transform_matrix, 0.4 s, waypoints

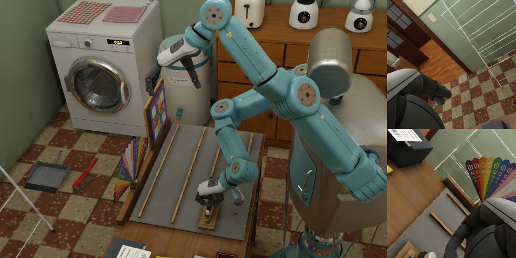R 451 -1 100, 4 -9 -100, 94 -34 7, 0, tips 17 41 106, 20 50 107, 7 45 63. L 534 52 636, 0 0 -100, -100 0 0, 96, tips 15 12 123, 21 -106 124, 4 -106 125. Base. Camera 574 944 1225, -7 -77 -63, -99 12 -4
right matrix: 0.342 0.939 0.041 0.451 0.937 -0.338 -0.088 -0.001 -0.069 0.068 -0.995 0.100; gripper: 0.000; thumb: 0.017 0.041 0.106; index: 0.020 0.050 0.107; middle: 0.007 0.045 0.063
left matrix: -0.001 -1.000 0.004 0.534 -1.000 0.001 0.000 0.052 0.000 -0.004 -1.000 0.636; gripper: 0.096; thumb: 0.015 0.012 0.123; index: 0.021 -0.106 0.124; middle: 0.004 -0.106 0.125
base: 0.000 0.000 0.000

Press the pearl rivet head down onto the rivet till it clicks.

right matrix: 0.205 0.979 0.007 0.421 0.979 -0.205 -0.011 -0.024 -0.009 0.009 -1.000 0.150; gripper: 0.031; thumb: 0.016 0.015 0.109; index: 0.016 0.079 0.109; middle: 0.006 0.044 0.074
left matrix: -0.001 -1.000 0.005 0.534 -1.000 0.001 0.001 0.051 -0.001 -0.005 -1.000 0.636
